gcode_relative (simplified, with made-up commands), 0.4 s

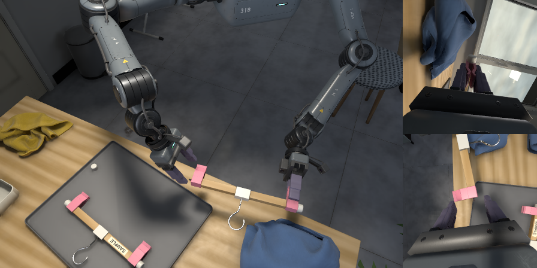R 569 -391 924, 23 39 -89, 85 -53 -1, 65. L 707 -120 878, 88 -48 0, 2 4 100, 21. Camera 985 -420 1630, -59 11 -80, 23 97 -3

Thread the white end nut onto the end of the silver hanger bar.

T1 G91 G1 X-16.7 Y-90.1 Z-16.9 A-5.0 B4.6 C-6.9 S40.4
T2 G91 G1 X-11.9 Y-25.0 Z4.0 A-9.1 B4.8 C-0.4 S0.0
